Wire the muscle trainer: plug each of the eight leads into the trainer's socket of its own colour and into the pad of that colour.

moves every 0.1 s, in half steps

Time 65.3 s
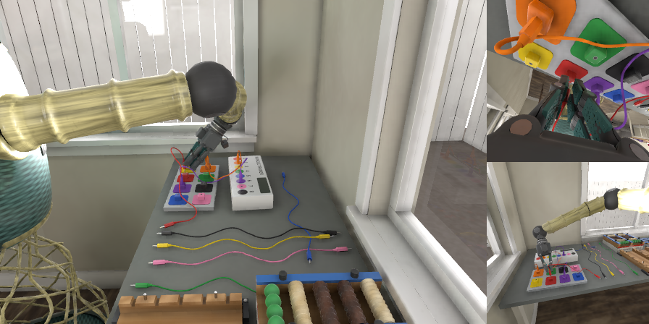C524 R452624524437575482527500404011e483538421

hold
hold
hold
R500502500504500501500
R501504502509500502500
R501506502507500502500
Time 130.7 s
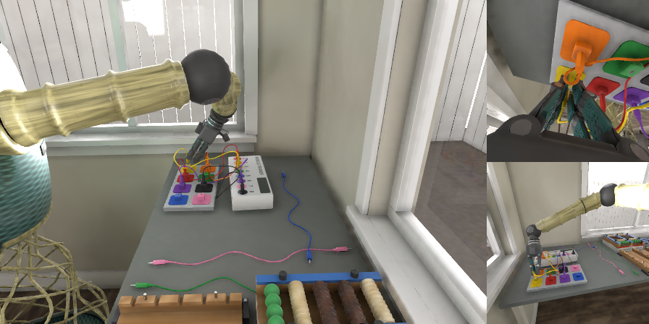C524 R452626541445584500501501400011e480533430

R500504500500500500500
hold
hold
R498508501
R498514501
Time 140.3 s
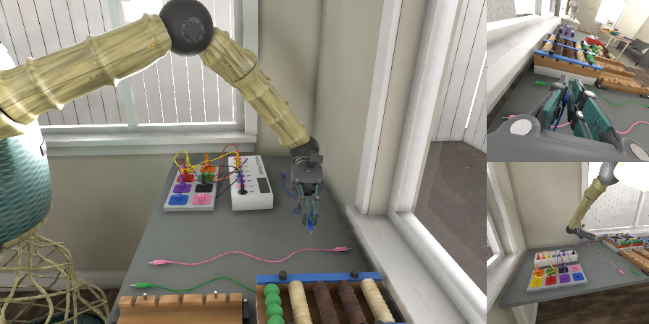C524 R541612423494538408400500507011e471507435

R480376534508490500500e452388490
R475382544515486500500e446384484
R465392555523478502500e439382473
R462404564528472503500e434384462
R457422572534468503500e437394451
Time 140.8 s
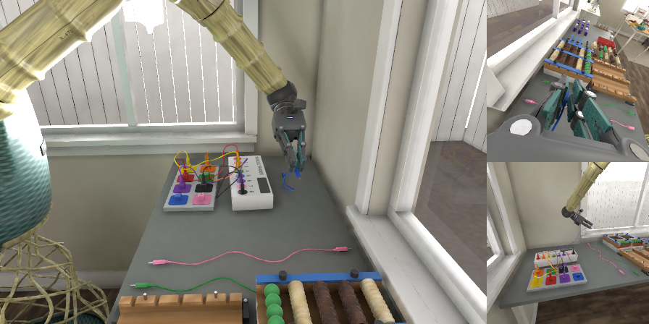C524 R532583437511555417401500487011e456476430

R457442578539464508500e444408439
R456466582541460512500e460430428
R457484584542458516500e476452421
R459498586543456519500e494472417
R462504587541456522500e511490412
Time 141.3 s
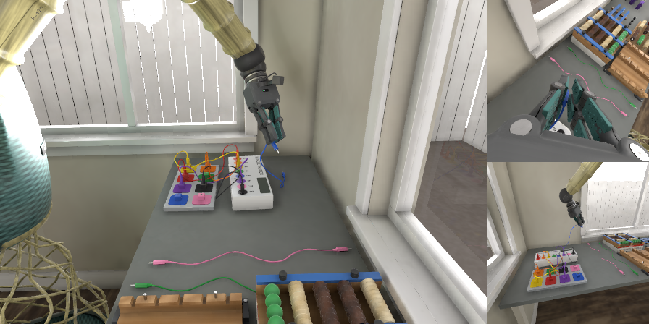C524 R520576460528583452414500449011e446458411

R464508587540456526500e526510412
R464510587538456531500e538528417
R465512586536456534500e550546426
R468512588533456537500e559562436
R468514588529456540500e568578454
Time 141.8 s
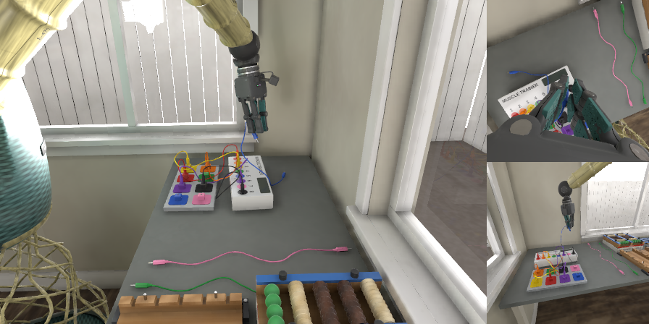C524 R510578484512599490442499418011e456466392

R470514589528456540500e571590472
R470516587525456545500
R473522582521458546500
R481552565516464543500
R487586545512472536500
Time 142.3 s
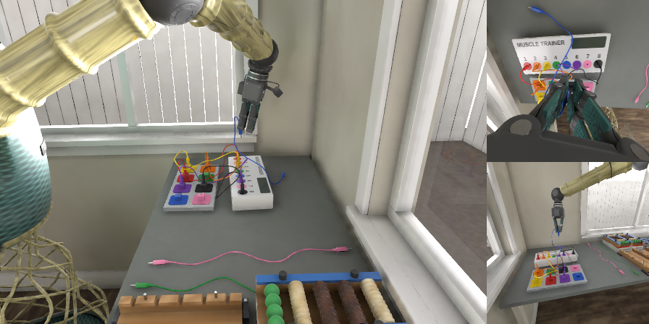C524 R502585505474596506477499403011e473491394

R495614520507484525500
R499626504504494514500e536588517
R499616498e526570512
R500594500e517550510
R498562501
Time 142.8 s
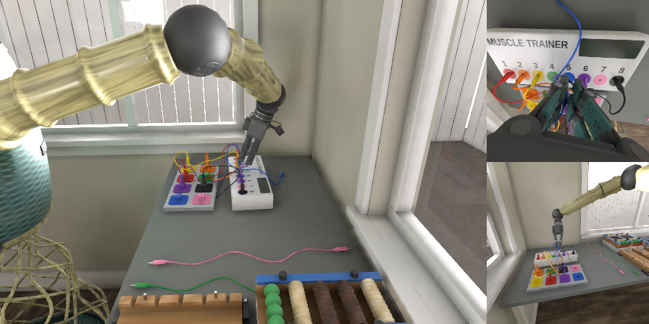C524 R502614506465593506482500402011e481512399

R498538501
R500518500
R502506499
hold
hold
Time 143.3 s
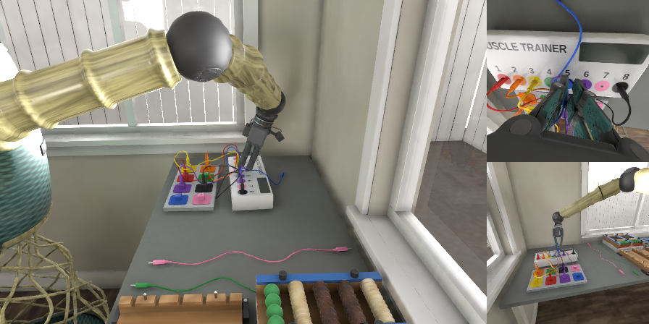C524 R503618506466594507482500402011e482514400

hold
R499504498
R499508498
R499510498
R498510501
R498510501
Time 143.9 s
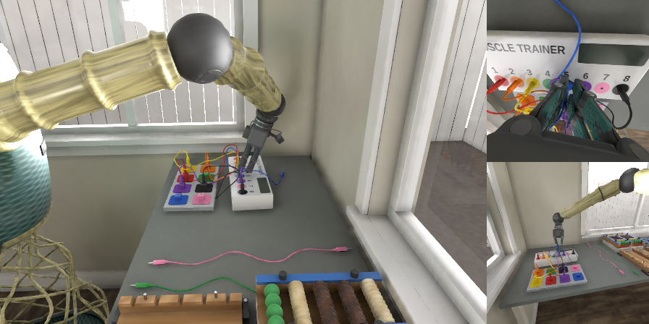C524 R502619506465594507482500402011e482515400

R500510500
hold
R500502500
hold
hold
R500508500
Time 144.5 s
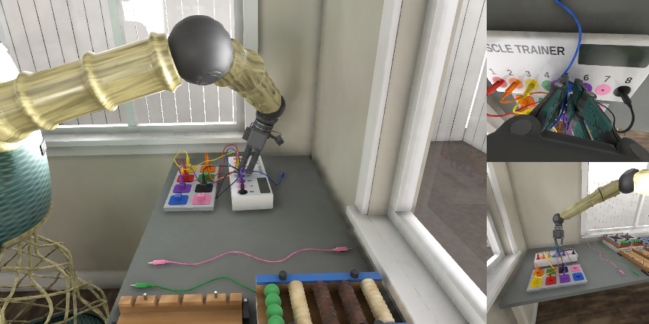C524 R502621506465594507482500402011e483516400

R500514500498500499500
R498518501
R500518500
R500520500
R500522500
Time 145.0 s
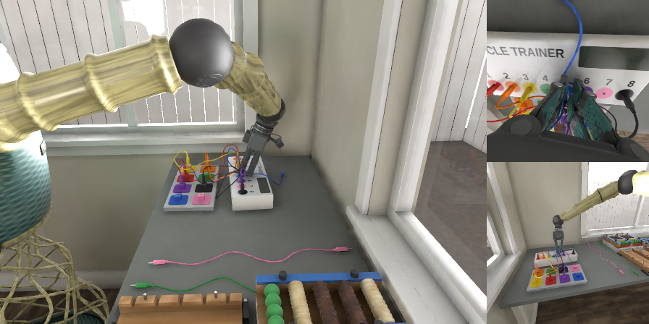C524 R502623506465593506482499402011e483517402

R500520500
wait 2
R499518498
R499508498
R498500501499500498500
R498498501
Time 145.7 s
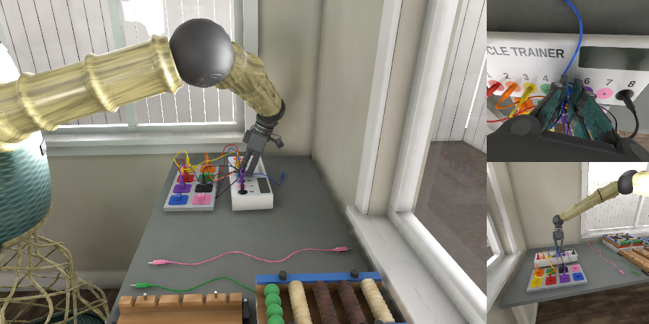C524 R502623506465594506482500402011e483517401

hold
hold
R500498500501500502510
hold
hold
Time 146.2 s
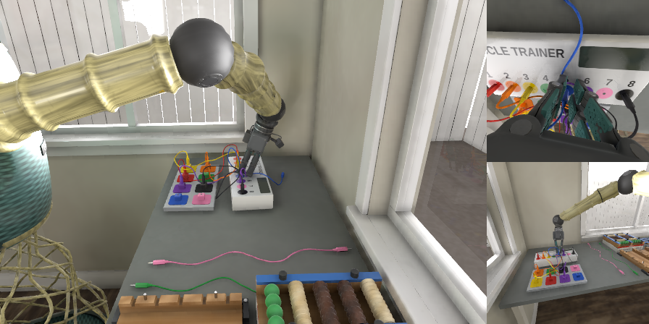C524 R503623506465593506482500402021e483517401

hold
R500490500
R500472500499500498500
R503440503500500494500e490464492
R510406508499500488500e482442495
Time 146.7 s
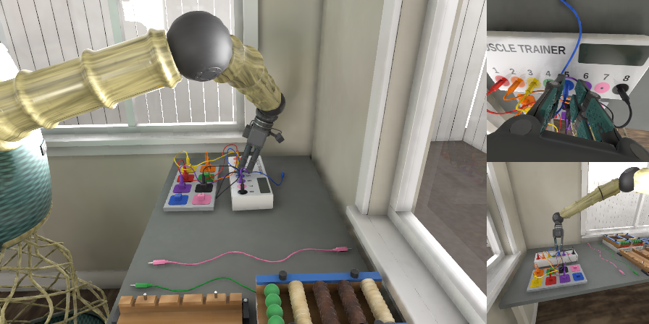C524 R503616506467594507482500402021e482513400

R518386512495500474515e467410507
R522382519491500459500e451386524
R525390524489500445500e434374541
R528404526486500435500e422374556
R530420527487494431500
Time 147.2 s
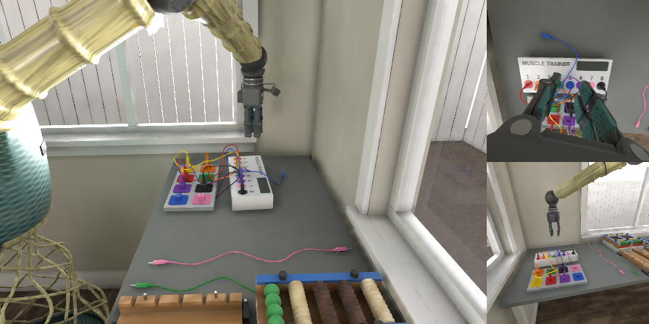C524 R509587511507600499481500402036e467483407

R529436531489482430500
R529454531493470436500
R529470529496460441500e437440542
R530484527502450448500e456458520
R529496523507444457500e473472501
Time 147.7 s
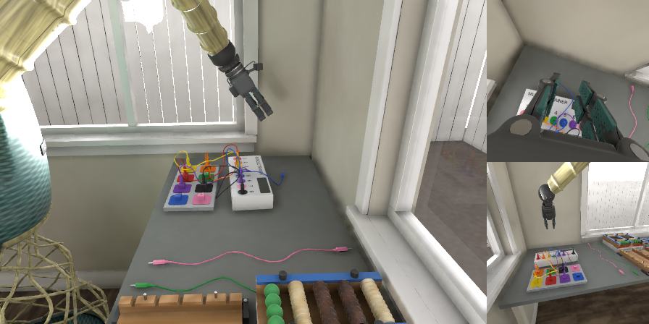C524 R518576519560580507512500401036e449464420

R527508522508440467500e499492480
R525518522510438475500e531518452
R528534519508434483500e558546430
R532544518506430492500e572566422
R534556520503428497500
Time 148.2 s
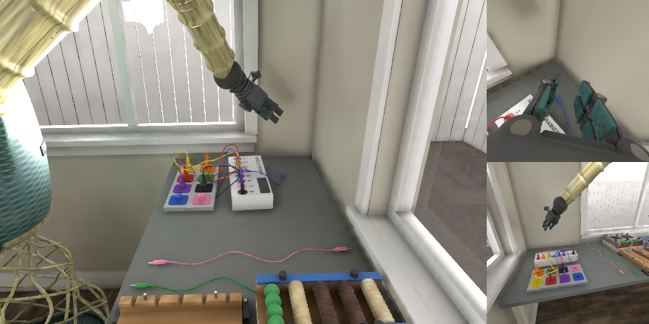C524 R525581525558565549565500424036e457470408

R532568520502428499500
R532586518500432500500
R531602516500436500500
R528616513502446501500
R524628512502462501500e557618518
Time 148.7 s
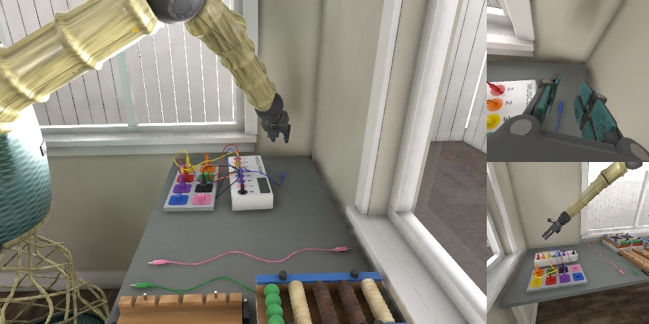C524 R534604530520565574596500474036e473494405

R517624510500480500500e546610518
R508610508500492500500e537598506
R504584501e526578497
R501554498e517552493
R499528498e509528495
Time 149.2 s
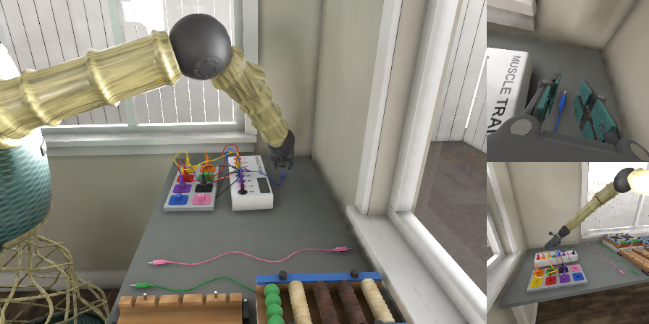C524 R537629532513564575599500483036e481516408

R498510501e504512499
Re502504499
R500500500
hold
hold
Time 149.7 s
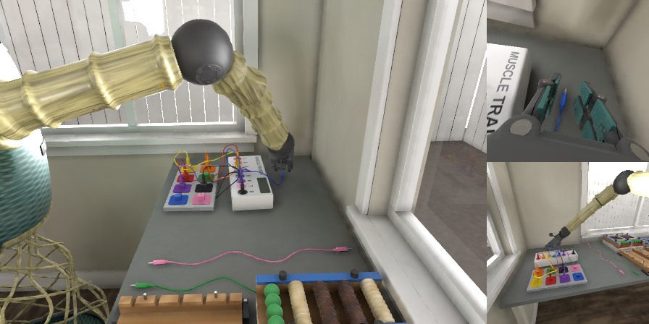C524 R536631532513564575598500483036e482517408

hold
R500512500499500498489e500504506
R500524500499500498485e502514508
R500528500e504518505
R499522498
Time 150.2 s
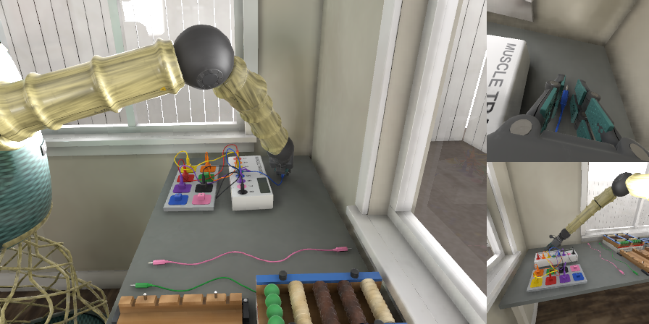C524 R537636532513564575598500483021e482520409

R499514498
R500508500
hold
R501502502500500500479
hold
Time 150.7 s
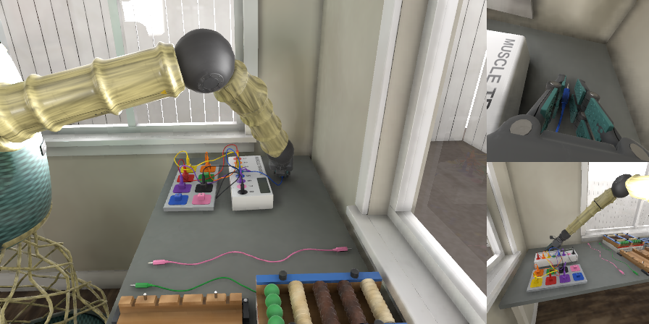C524 R537637532513564575598500483012e483522409

hold
hold
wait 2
R500482500
R498460501
R495422497
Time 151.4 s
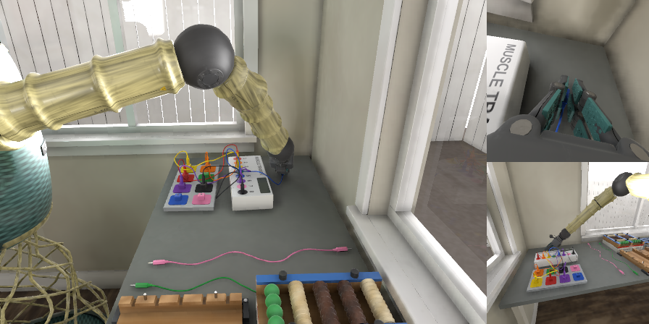C524 R537633532514564575598500483011e482518409

R488396495500502500500
R474382488501514502500
R460388482501526502500
R452404476500540500500
R447422473500548500500e493474413
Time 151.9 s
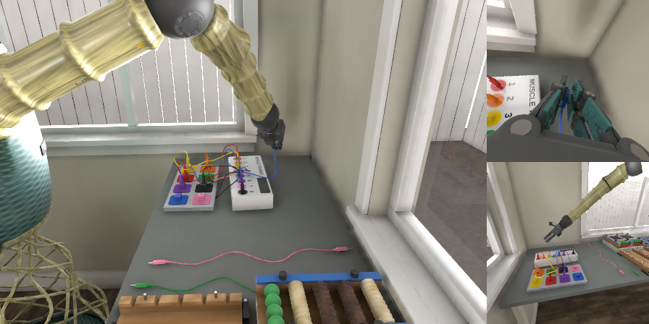C524 R529605528528564572593500464011e475496397

R444438470500552500500e500496425
R442448470500556500500e499500452
R438458471500560500500
R436468470500564500500
R435478468498566501500e485470550
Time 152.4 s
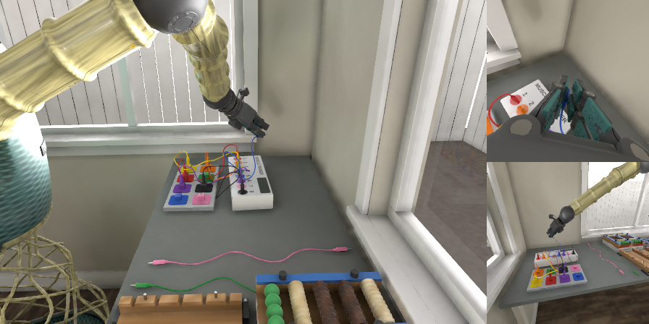C524 R513591519560564548562500421011e474493388

R435484468497566503500e481468567
R435494468496566507500e479468576
R433500466495568514500e481474576
R434502464497566519500e484484562
R436502464499564525500e491494542
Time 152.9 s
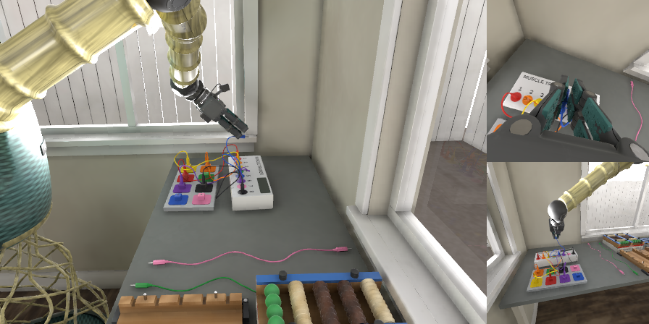C524 R495589509570571504505501400011e469485404

R438504461502562531500e501506518
R438506461506560536500e509514495
R437506459511556541500e516522469
R436506455518554543500e522528442
R435510453522550544500e526538414
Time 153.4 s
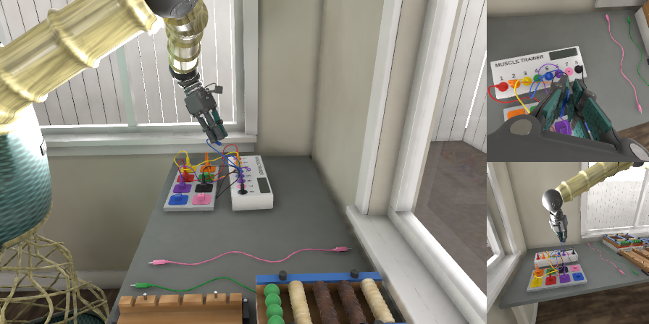C524 R478590497538590481453501412011e471489399

R433512452529542546500e526550391
R434514454536534550500e525562365
R434514454541526551500
R438516457545514552500e503562350
R442518464547506551500
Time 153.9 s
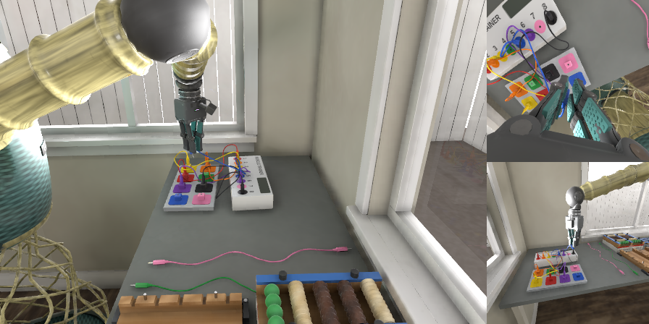C524 R460593484492599507431500428011e476503364

R448526471549502551500
R458542476549500551500
R477572485543500542500
R493604496531502531500e502630446
R499608502517502518500e505600482
